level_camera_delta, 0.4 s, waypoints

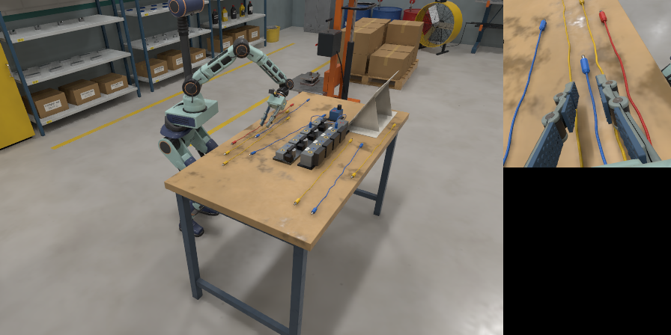R 61 891 1907, -47 57 -67, -82 -1 57, 29. Base. Camera 944, -1 53 85, 100 2 0

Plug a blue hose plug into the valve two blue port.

R488502481500500500491
